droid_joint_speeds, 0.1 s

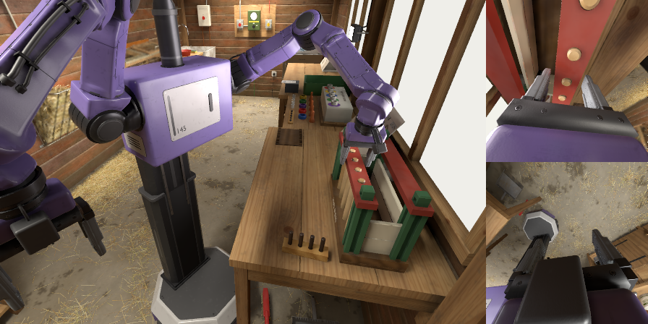R joints 158 -13 -48 115 48 -73 -38, 366 -459 328, 0 0 -100, 0 -100 0, 94. L joints 129 25 35 86 98 92 -54, 541 253 231, -13 23 -97, -88 -48 0, 62. Torso joints 835. Base. Camera 710 -461 638, -55 64 -53, 76 65 -2

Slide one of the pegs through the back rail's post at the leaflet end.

[0.00, 0.00, 0.00, 0.00, 0.00, 0.00, 0.00, 0.00, 0.18, -0.10, 0.04, -0.14, 0.05, 0.31, -0.24, 0.34, 0.000, 0.000, 0.000, 0.00]
